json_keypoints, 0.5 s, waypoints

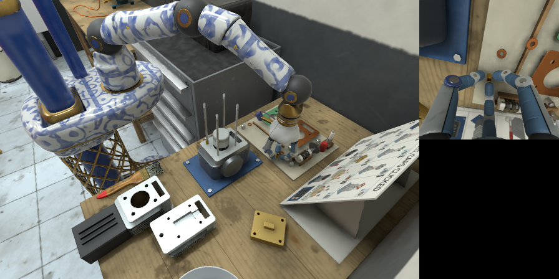R 361 -545 28, 0 0 -100, 96 -29 0, 18, tips 0 -17 147, 14 9 146, -15 9 147. Base. Camera -74 -826 622, 36 58 -73, 82 -56 -4
{"arm": {"points": [361.5, -545.4, 147.8, 343.0, -539.7, 27.9, 379.6, -550.9, 27.8], "thumb": [0.0, -17.5, 146.8], "index": [14.5, 8.5, 146.1], "middle": [-14.7, 8.6, 146.7]}, "base": [0.0, 0.0, 0.000]}

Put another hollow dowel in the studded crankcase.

{"arm": {"points": [361.4, -545.4, 148.1, 349.7, -541.8, 28.1, 372.7, -548.8, 28.1], "thumb": [0.0, -8.7, 146.9], "index": [8.9, 5.0, 147.0], "middle": [-7.8, 4.3, 146.8]}, "base": [0.0, 0.3, 0.000]}
